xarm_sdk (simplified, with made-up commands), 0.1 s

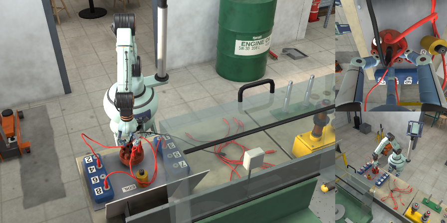R 381 -146 150, 0 -1 -100, 85 -53 0, 37, tips 0 -25 147, 29 7 147, -21 12 146. Base. Camera 1617 -423 1280, -74 29 -60, 38 92 -3
arm.set_servo_cartesian([381.3, -146.1, 150.2, 179.7, 0.5, 57.8])
arm.set_gripper_position(219)
arm.move_thumb(0.0, -24.6, 146.6)
arm.move_index(28.8, 7.1, 146.9)
arm.move_middle(-21.3, 12.4, 146.2)
base.move(0.0, 0.0, 0.0)

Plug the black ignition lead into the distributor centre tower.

arm.set_servo_cartesian([381.3, -146.1, 137.2, 179.7, 0.4, 57.9])
arm.set_gripper_position(196)
arm.move_thumb(0.0, -24.4, 146.6)
arm.move_index(20.8, 12.1, 146.9)
arm.move_middle(-21.0, 12.3, 146.1)
